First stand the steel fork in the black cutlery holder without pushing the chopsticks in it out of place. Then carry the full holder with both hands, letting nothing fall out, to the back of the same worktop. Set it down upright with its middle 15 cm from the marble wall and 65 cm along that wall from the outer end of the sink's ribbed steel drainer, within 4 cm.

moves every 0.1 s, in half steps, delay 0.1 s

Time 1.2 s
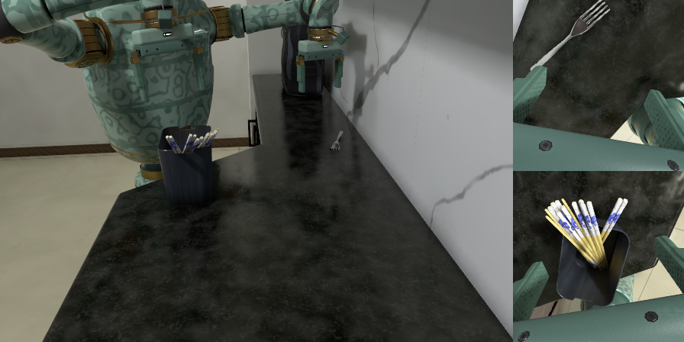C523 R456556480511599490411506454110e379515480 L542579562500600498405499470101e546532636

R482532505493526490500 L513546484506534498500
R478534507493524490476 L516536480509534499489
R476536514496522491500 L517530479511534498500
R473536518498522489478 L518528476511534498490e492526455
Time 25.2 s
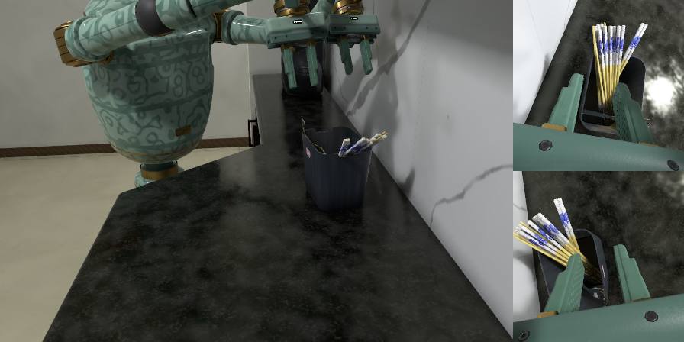C523 R521551473513593465402507484032e447518511 L552551494505574433402493484032e527543592

hold
hold
hold
hold
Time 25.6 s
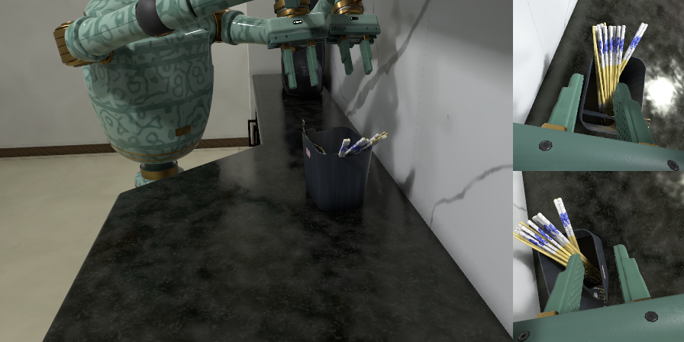C523 R521551473513593465402507484032e447518511 L552551494505574433402492484032e527543592

done
